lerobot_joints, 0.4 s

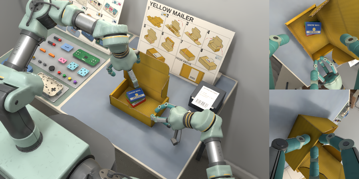R joints 48 52 -47 104 -89 77 102, 462 -136 68, 0 85 -53, -2 53 85, 20, tips 0 -18 146, 16 10 147, -15 9 147. L joints 116 15 -92 104 -115 107 55, 468 7 228, 27 0 -96, 96 1 27, 107, tips 0 63 147, 53 -30 147, -52 -30 147. Torso joints 291. Base. Camera -108 -425 1015, 52 36 -78, 57 -82 0
{"right_j1.pos": 47.6, "right_j2.pos": 52.1, "right_j3.pos": -47.1, "right_j4.pos": 104.4, "right_j5.pos": -88.6, "right_j6.pos": 76.6, "right_j7.pos": 102.1, "right_grip.pos": 14, "right_thumb_x.pos": 0.0, "right_thumb_y.pos": -18.0, "right_thumb_z.pos": 146.5, "right_index_x.pos": 15.9, "right_index_y.pos": 9.6, "right_index_z.pos": 146.8, "right_middle_x.pos": -15.3, "right_middle_y.pos": 9.4, "right_middle_z.pos": 146.9, "left_j1.pos": 115.8, "left_j2.pos": 15.4, "left_j3.pos": -92.4, "left_j4.pos": 104.5, "left_j5.pos": -114.7, "left_j6.pos": 106.5, "left_j7.pos": 55.3, "left_grip.pos": 75, "left_thumb_x.pos": 0.0, "left_thumb_y.pos": 62.9, "left_thumb_z.pos": 146.6, "left_index_x.pos": 52.9, "left_index_y.pos": -30.3, "left_index_z.pos": 147.0, "left_middle_x.pos": -52.3, "left_middle_y.pos": -30.0, "left_middle_z.pos": 146.9, "t1.pos": 291.4, "forward.pos": 0.0, "left.pos": 0.0, "turn_left.pos": 0.0}

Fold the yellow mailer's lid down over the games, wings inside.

{"right_j1.pos": 47.3, "right_j2.pos": 51.8, "right_j3.pos": -47.9, "right_j4.pos": 104.0, "right_j5.pos": -89.6, "right_j6.pos": 76.6, "right_j7.pos": 102.1, "right_grip.pos": 15, "right_thumb_x.pos": 0.0, "right_thumb_y.pos": -18.0, "right_thumb_z.pos": 146.4, "right_index_x.pos": 18.3, "right_index_y.pos": -2.0, "right_index_z.pos": 145.3, "right_middle_x.pos": -18.8, "right_middle_y.pos": -0.2, "right_middle_z.pos": 146.3, "left_j1.pos": 120.5, "left_j2.pos": 6.6, "left_j3.pos": -95.7, "left_j4.pos": 78.8, "left_j5.pos": -114.7, "left_j6.pos": 105.6, "left_j7.pos": 38.5, "left_grip.pos": 62, "left_thumb_x.pos": 0.0, "left_thumb_y.pos": 51.6, "left_thumb_z.pos": 146.9, "left_index_x.pos": 40.2, "left_index_y.pos": -22.8, "left_index_z.pos": 147.1, "left_middle_x.pos": -38.6, "left_middle_y.pos": -22.6, "left_middle_z.pos": 147.0, "t1.pos": 290.9, "forward.pos": 0.0, "left.pos": 0.0, "turn_left.pos": 0.0}
